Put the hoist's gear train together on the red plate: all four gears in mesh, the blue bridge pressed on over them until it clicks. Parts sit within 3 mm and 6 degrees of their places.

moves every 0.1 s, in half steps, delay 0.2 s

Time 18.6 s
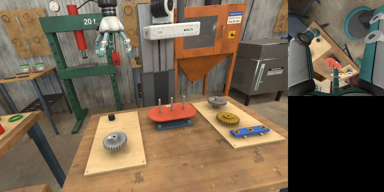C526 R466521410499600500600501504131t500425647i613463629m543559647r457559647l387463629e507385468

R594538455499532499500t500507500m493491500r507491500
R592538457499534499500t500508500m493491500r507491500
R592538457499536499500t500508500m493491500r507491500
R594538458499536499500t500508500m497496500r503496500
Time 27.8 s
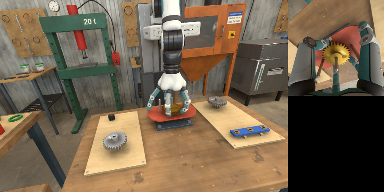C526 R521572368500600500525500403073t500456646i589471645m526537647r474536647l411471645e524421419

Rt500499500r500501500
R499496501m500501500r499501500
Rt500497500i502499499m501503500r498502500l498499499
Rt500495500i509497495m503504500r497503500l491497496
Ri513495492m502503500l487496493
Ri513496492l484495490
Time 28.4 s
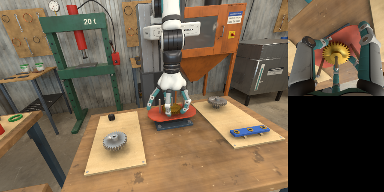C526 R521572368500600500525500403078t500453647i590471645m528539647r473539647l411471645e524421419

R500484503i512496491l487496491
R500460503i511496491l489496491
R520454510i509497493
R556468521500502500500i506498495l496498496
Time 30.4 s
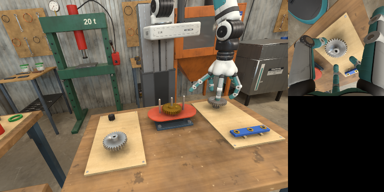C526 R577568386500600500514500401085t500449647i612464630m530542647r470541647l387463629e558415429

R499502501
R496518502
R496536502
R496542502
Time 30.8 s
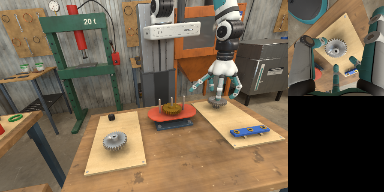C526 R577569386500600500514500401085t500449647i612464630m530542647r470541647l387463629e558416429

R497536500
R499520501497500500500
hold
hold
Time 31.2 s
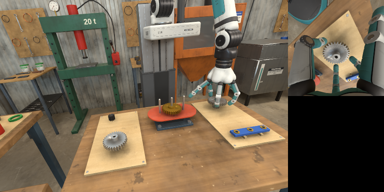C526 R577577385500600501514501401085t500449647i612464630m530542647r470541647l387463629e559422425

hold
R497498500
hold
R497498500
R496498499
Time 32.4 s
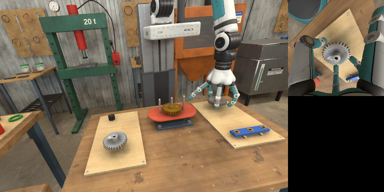C526 R577578385500600500514500401085t500449647i612464630m530541647r470541647l387463629e559422425

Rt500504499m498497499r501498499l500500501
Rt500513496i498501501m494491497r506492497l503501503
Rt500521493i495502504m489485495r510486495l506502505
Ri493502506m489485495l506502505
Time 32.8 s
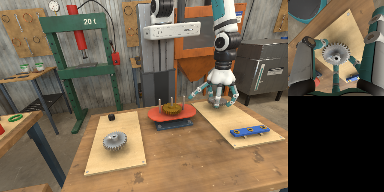C526 R577578385500600500514500401075t500454647i612464630m527537647r474536646l387463629e559422425

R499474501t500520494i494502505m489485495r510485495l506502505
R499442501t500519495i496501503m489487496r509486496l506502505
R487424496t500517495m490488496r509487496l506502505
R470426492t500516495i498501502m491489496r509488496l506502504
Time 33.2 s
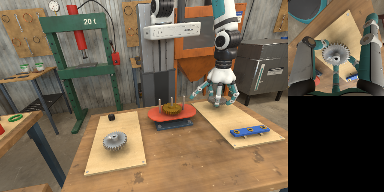C526 R577575385500600500514500401072t500456646i603467638m526536646r474535646l394465635e559421425

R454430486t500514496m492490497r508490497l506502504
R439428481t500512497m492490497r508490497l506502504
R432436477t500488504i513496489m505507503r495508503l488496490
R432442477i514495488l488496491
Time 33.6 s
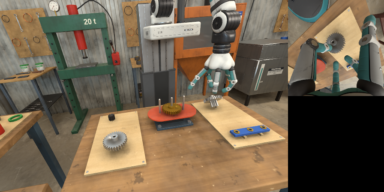C526 R572561383500600499514499401049t500469642i600468640m520528644r480527643l400468639e553410431

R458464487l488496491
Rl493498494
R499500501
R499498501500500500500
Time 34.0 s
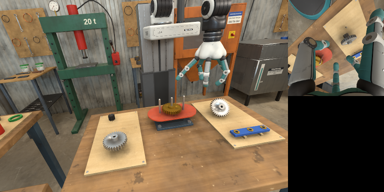C526 R559550379500600500514499401068t500458646i610464632m524534647r476534646l390464631e544403435

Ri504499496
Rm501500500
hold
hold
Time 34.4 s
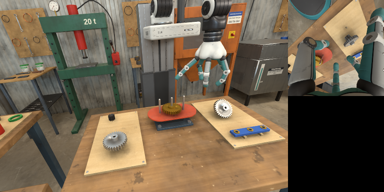C526 R559550379500600500514500401069t500457646i610464632m524534647r475535646l387464629e544403435

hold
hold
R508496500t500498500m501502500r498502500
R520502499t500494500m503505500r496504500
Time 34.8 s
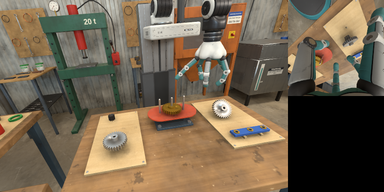C526 R559550379500600500514500401069t500457646i611464631m525534647r475535646l387463629e544403435

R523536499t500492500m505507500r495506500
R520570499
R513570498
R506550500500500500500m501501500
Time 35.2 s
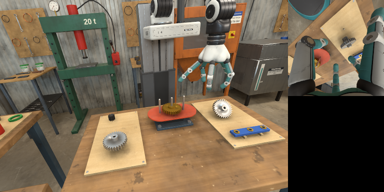C526 R563555379500600500514500401081t500451646i611464631m528539647r471539646l387463629e546405433

R501524501
hold
R497498503
hold
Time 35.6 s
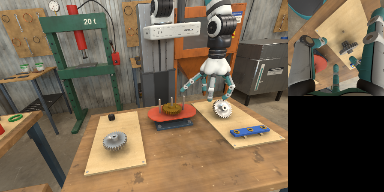C526 R565564378500600500514500401085t500449646i611464631m530541647r470541646l387463629e549413427

hold
hold
R499514501
R500530503
R500530508
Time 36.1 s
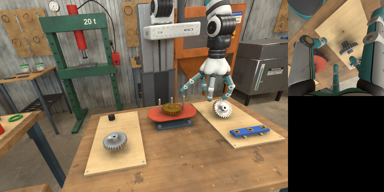C526 R565564378500600500514500401085t500449646i611464631m530541647r470541646l387463629e549413427

R498518514
R494508524
R493502526
R493500529
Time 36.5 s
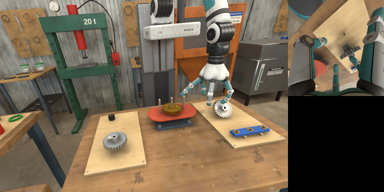C526 R565570380500600500514500401085t500449646i611464631m530541647r470541646l387463629e551417425

R494502527
R493504526m500498500
R494504524
R494506524
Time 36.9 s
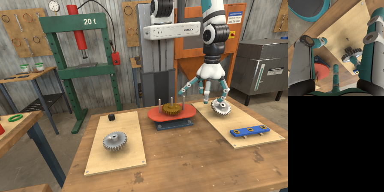C526 R564571384500600500514500401086t500449646i611464631m530542647r470541646l387463629e551416426

R494508522m500501500
hold
R497500503
hold
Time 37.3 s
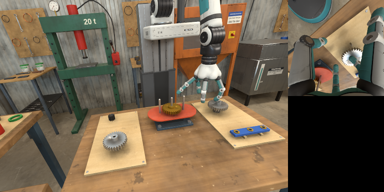C526 R564572390500600500514500401084t500449646i611464631m530539646r470541646l387463629e551415427

hold
R500478497
R508460488500502500500m501502500
R526470462500508500500m500501500
R542492438500512500500
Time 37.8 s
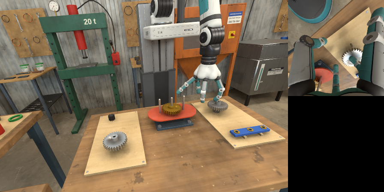C526 R564571390500600500514500401085t500449646i611464631m530541647r470541646l387463629e551414427

R541504440500510500500
R530506457500506500500
R513502479
hold
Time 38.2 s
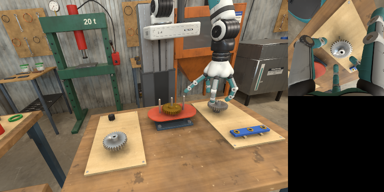C526 R571568379500600500508500400085t500449646i611464631m530542647r470541646l387463629e554417426

hold
hold
R499518501500510500500
R499536501500520500500
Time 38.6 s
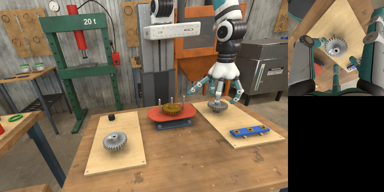C526 R573569376500600500507500400085t500449646i611464631m530542647r470541646l387463629e554418426

R497542503500516500500
R497536503
R499522501499502499500
hold
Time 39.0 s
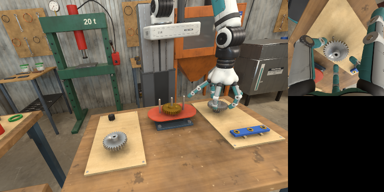C526 R573574377499600500498500400085t500449646i611464631m530542647r470541646l387463629e556423423

hold
hold
hold
Rt500501500i502499498m499498500r501499500
Rt500505500m497496500r503496500
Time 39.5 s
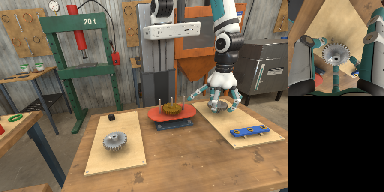C526 R573578377500600500496500400085t500449646i611464631m530542647r470541646l387463629e556425422

hold
Rt500505500m497496500r503496500
Rt500502500m500499500r501500500
Rt500507499i500500499m496495499r504495499l502500502
Rt500517495i498501502m491488496r509488496l504501504
Rt500524492i495502505m487482494r513482494l506502505
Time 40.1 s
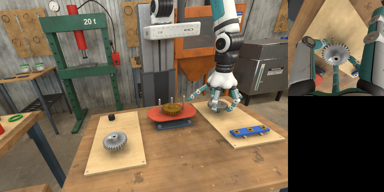C526 R573578377500600500496500400076t500454646i611464631m527538647r473537646l387463629e556425422

R496492502t500521493i494502505m489485495r511485495l506502505
R496462502i493502505l506502505
R494430500t500517495i494502504m490487496r509487496l506502505
R479416497t500516495i494502504m491488496r508488496l506502504
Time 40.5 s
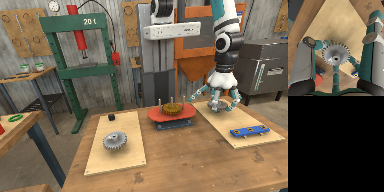C526 R573578377500600500496500400072t500456646i608465634m526536646r474536646l392465633e556425422

R457416494t500514496i494502504m492489497r508489497l506502504
R440418489501502499500i493502504m492490497r508490497l506502504
R428420487t500513496m493490497l507502504
R418430486500502500500t500512497i496501502m493490497r507490497l507502504
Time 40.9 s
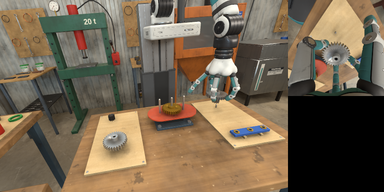C526 R570565376500600500496500400072t500456646i600468639m526536646r474536646l399467638e551413428

R411444485500504500500i496501502m493491497l506502503
R404470484i496502502l505502503
R400492483501502501500
R414502485t500512497i497501501r507491498l503501501
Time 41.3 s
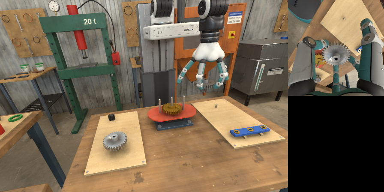C526 R552549373501600500494500400073t500456646i593470643m526536646r474536646l407470643e540404433

R439502491
R469498496
R489496501499500501500t500511497m494492498
R499496501
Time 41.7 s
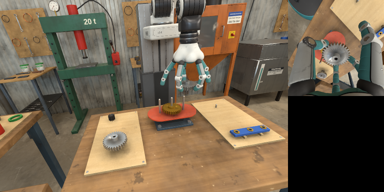C526 R535549369501600501493501400073t500456646i589471645m526536646r474536647l411471645e531405431

Rt500510497r507492497
Rm494493498
hold
R500496503r506493498
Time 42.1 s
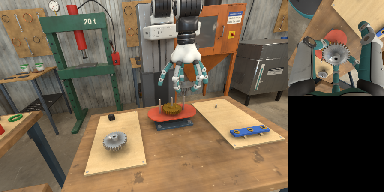C526 R533549369500600500493500400073t500456646i589471645m526536647r474536647l411471645e531405431

hold
hold
hold
R499506504
R500518506
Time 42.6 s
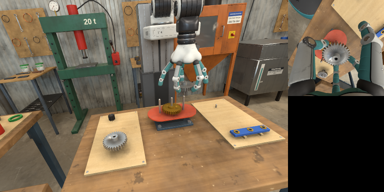C526 R534549369500600500493500400073t500456646i589471645m526537647r474536647l411471645e531405431

R502532504
R500540503
R499538504
R499530501t500509498m494492498r507491497
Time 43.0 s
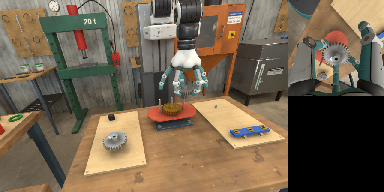C526 R534554369500600500493500400073t500456646i589471645m526537647r474537647l411471645e531407429

R500526503
R499522504
R499512504
hold
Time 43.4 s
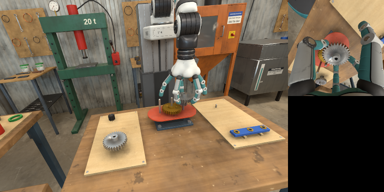C526 R534561369500600500493500400073t500456646i589471645m526537647r474536647l411471645e531413425

hold
Rr506492498
Rt500508498
R499504501m494493498
R499510501r506492497
R499514501
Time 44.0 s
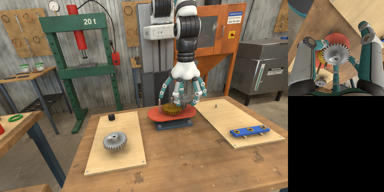C526 R534563369500600500493500400073t500456646i589471645m526537647r474537647l411471645e531414424

R499512501
hold
R499498504
hold
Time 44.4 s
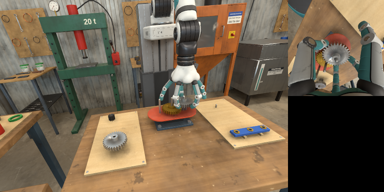C526 R534567369500600500493500400073t500456647i589471645m526537647r474536647l411471645e531417422

hold
R499498501t500504499m497496499r503496499
Rt500499500m500499500r500499500
R499496504m500501500r500501500
R499494504m501501500r500501500
Rt500499500r500501500
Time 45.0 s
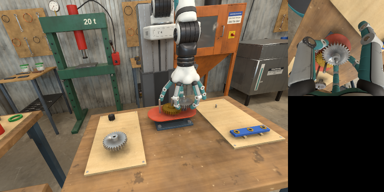C526 R534567369500600500493500400075t500455647i589471645m526537647r473537647l411471645e531417422

R499498501t500498500i502499499m501501500r499500500l498499499
Rt500495500i503499499m503504500r497503500l497499499
Ri512496494r496504500l487496493
Ri513496492m502502500r497503500l484495491
R499490501t500498500i515495490r499501500l485495490
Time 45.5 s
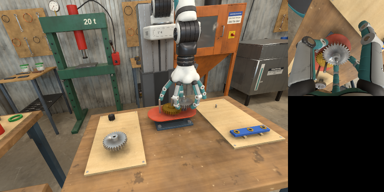C526 R534567370500600500493500400079t500453647i590471644m528540647r472539647l410471644e531416422

R499464501t500499500i512496491l489496491
R487442494i510497492l495498495
R455444476500498500500i506498495
R421460459500494500500i504499497
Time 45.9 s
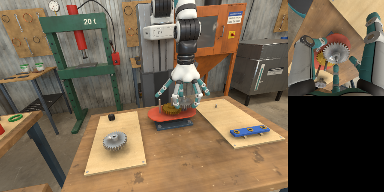C526 R534564370500600500493500400086t500449647i606465635m530542647r470542647l394465635e531414423

R405476447500486500500l495499496
R399484445500476500500
R399488445500468500500
R401492446499466501500l496499496
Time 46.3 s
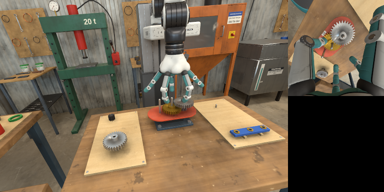C526 R520555362500600500499500400086t500449647i613463629m530542647r470541647l394465635e524412425

R402506447499464501500l497499497
R404522449499462501500i502499498
R406534449499462501500l496499496
R408542450499466501500
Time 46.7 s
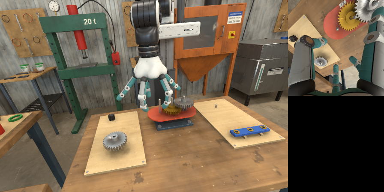C526 R499554349501600500523500403086t500449647i611464631m530542647r470541647l390464632e513420421

R408546450499470501500i500500499
R415544454499476501500
R433534464499486501500
R453522474499494501500
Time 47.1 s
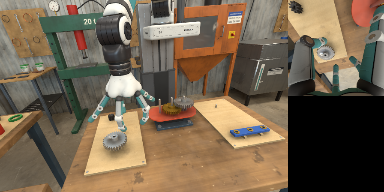C526 R479563338500600500548500412086t500449647i613463629m530542647r470541647l389464631e503438415

R478510488i500500501
R496502499
Ri500500501
hold
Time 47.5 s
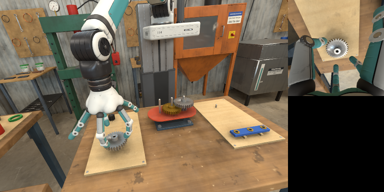C526 R468569332500600501554500416086t500449647i613463629m530542647r470541647l389464631e498452413

hold
Ri501500499
R504496501
hold
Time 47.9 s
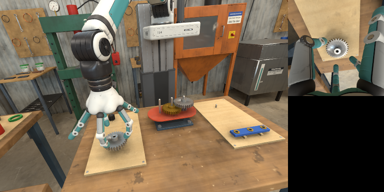C526 R468569332500600500554500416086t500449647i612464630m530542647r470541647l389464631e498452413

hold
hold
R503516503
R503534503
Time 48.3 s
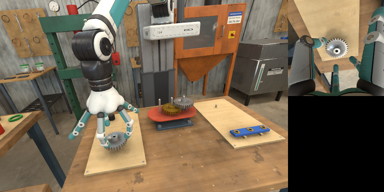C526 R468569332500600500554500416086t500449647i611464631m530542647r470541647l389464631e498452413

R503542503
R501536501
R503522503
hold
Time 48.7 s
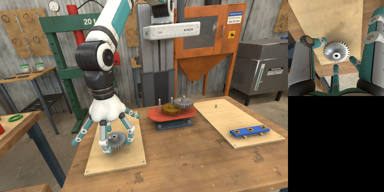C526 R468576332500600500554500416086t500449647i611464631m530542647r470541647l389464631e498457413

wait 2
Rt500502500m499498500r501499500l498499498
Rt500505500m497495500r503496500
hold
Rt500505500m497495500r503496500
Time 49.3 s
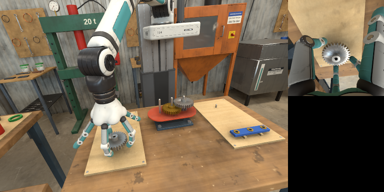C526 R469578332500600500554500416086t500449647i611464631m530542647r470541647l389464631e498459412

Rt500504500m497496500r503496500
Rt500506499i501500499m496495499r503496499l499500499
Rt500514496i498501502m492490496r507491497l502500502
Rt500518494i495502505m490486495r509488496l505502505
R500492503t500515495i493502506m492488495r508490496l507502506
